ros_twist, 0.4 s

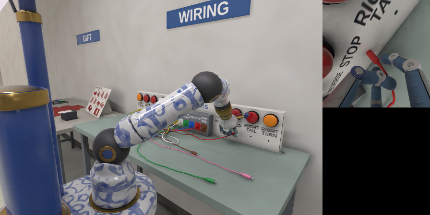R 732 -143 59, 65 -3 -76, -76 3 -65, 25, tips 0 26 111, 15 9 146, -16 9 146. Base. Camera -279 -465 426, 76 61 -22, 62 -78 -1

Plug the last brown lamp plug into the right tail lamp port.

twist: {linear: {x: -0.048, y: 0.008, z: 0.055}, angular: {x: -0.01, y: 0.00, z: -0.21}}
gripper: {position: 0.024}
thumb: {thumb_x: 0.000, thumb_y: 0.000, thumb_z: 0.000}
index: {index_x: 0.000, index_y: 0.000, index_z: 0.000}
middle: {middle_x: 0.000, middle_y: 0.000, middle_z: 0.000}
cmd_vel: {linear: {x: 0.000, y: 0.000}, angular: {z: 0.000}}
